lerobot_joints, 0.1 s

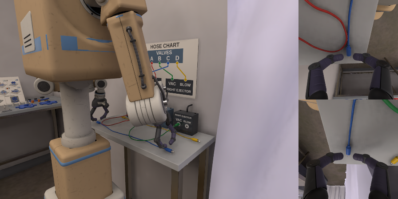R joints 4 14 -41 102 -2 -106 35, 275 -225 922, 3 -29 -95, 99 11 0, 22, tips 0 -20 130, 0 19 130. L joints -13 18 -24 115 5 -102 29, 219 285 921, -3 20 -98, -99 -11 0, 21, tips 0 19 130, 0 -19 130. Torso joints 717. Base. Camera -220 -663 1257, 65 73 -21, 75 -67 0
{"right_j1.pos": 4.4, "right_j2.pos": 14.4, "right_j3.pos": -40.7, "right_j4.pos": 102.4, "right_j5.pos": -2.4, "right_j6.pos": -105.9, "right_j7.pos": 35.5, "right_grip.pos": 17, "right_thumb_x.pos": 0.0, "right_thumb_y.pos": -19.5, "right_thumb_z.pos": 129.8, "right_index_x.pos": 0.0, "right_index_y.pos": 18.6, "right_index_z.pos": 130.0, "left_j1.pos": -13.1, "left_j2.pos": 18.0, "left_j3.pos": -24.0, "left_j4.pos": 115.4, "left_j5.pos": 4.8, "left_j6.pos": -102.5, "left_j7.pos": 28.9, "left_grip.pos": 17, "left_thumb_x.pos": 0.0, "left_thumb_y.pos": 19.3, "left_thumb_z.pos": 129.7, "left_index_x.pos": 0.0, "left_index_y.pos": -18.7, "left_index_z.pos": 130.4, "t1.pos": 717.1, "forward.pos": 0.0, "left.pos": 0.0, "turn_left.pos": 0.0}

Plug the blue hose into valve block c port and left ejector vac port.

{"right_j1.pos": 4.6, "right_j2.pos": 14.3, "right_j3.pos": -41.1, "right_j4.pos": 101.2, "right_j5.pos": -2.4, "right_j6.pos": -104.9, "right_j7.pos": 35.9, "right_grip.pos": 17, "right_thumb_x.pos": 0.0, "right_thumb_y.pos": -18.9, "right_thumb_z.pos": 129.3, "right_index_x.pos": 0.0, "right_index_y.pos": 18.5, "right_index_z.pos": 129.8, "left_j1.pos": -13.4, "left_j2.pos": 17.9, "left_j3.pos": -23.8, "left_j4.pos": 114.8, "left_j5.pos": 4.9, "left_j6.pos": -101.2, "left_j7.pos": 28.7, "left_grip.pos": 17, "left_thumb_x.pos": 0.0, "left_thumb_y.pos": 18.6, "left_thumb_z.pos": 129.0, "left_index_x.pos": 0.0, "left_index_y.pos": -19.0, "left_index_z.pos": 130.5, "t1.pos": 717.1, "forward.pos": 0.0, "left.pos": 0.0, "turn_left.pos": 0.0}
